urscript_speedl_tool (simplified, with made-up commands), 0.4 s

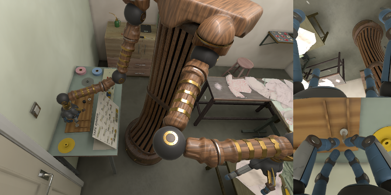R -487 1212 656, 0 100 1, -69 0 -72, 24, tips 0 -22 179, 22 0 179, 0 22 179, -22 0 179. L 536 738 190, 0 100 0, -91 0 -42, 195, tips 0 110 179, 110 0 179, 0 -110 179, -110 0 179. Base. Camera 1339, 8 79 60, 100 -10 0

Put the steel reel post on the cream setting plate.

right: speedl(in_tool([0.006, 0.006, 0.009, 0.00, 0.00, 0.00]), a=5)
right: rq_move(224)
right: set_thumb([0.000, 0.000, 0.000])
right: set_index([0.000, 0.000, 0.000])
right: set_middle([0.000, 0.000, 0.000])
right: set_ring([0.000, 0.000, 0.000])
left: speedl(in_tool([-0.001, -0.001, 0.000, 0.00, 0.00, 0.00]), a=5)
left: rq_move(0)
left: set_thumb([0.000, 0.000, 0.000])
left: set_index([0.000, 0.000, 0.000])
left: set_middle([0.000, 0.000, 0.000])
left: set_ring([0.000, 0.000, 0.000])
set_base([0.000, 0.000, 0.000])
